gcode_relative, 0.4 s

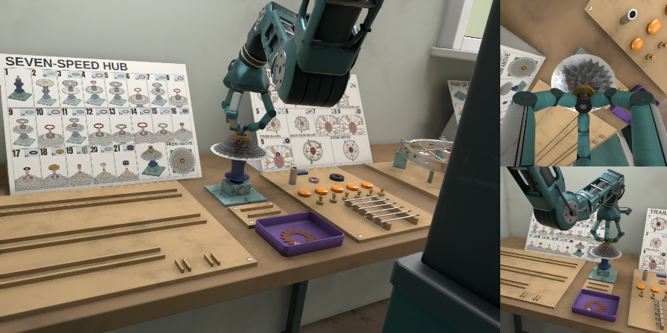R 562 -162 147, 0 0 -100, -99 -13 0, 24, tips 0 -21 136, 18 10 136, -17 10 136. Base. Camera -198 317 367, 79 -53 -32, -52 -84 11

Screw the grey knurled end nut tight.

G91 G1 X-0.4 Y-0.8 Z-0.1 A0.1 B0.1 C46.9 S28.2
M100 (thumb) 0.0 -1.2 0.1
M100 (middle) -1.2 0.7 -0.1
